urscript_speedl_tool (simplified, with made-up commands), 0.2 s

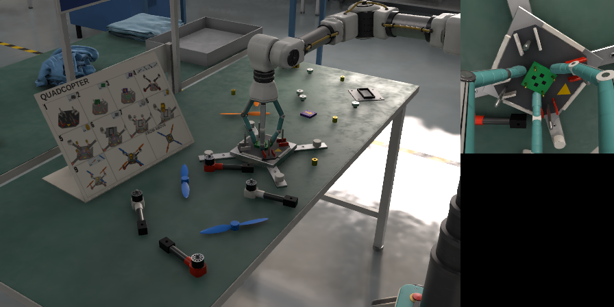R 94 782 1468, 1 100 0, 83 -1 -56, 44, tips 0 -26 198, 26 14 199, -26 14 199. Base. Camera 817, 0 49 87, 100 0 0

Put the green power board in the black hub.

speedl(in_tool([0.003, 0.003, 0.000, -0.02, -0.01, 0.00]), a=5)
rq_move(172)
set_thumb([0.000, 0.000, 0.000])
set_index([0.006, 0.003, 0.001])
set_middle([-0.006, 0.003, -0.002])
set_base([0.000, 0.000, 0.00])
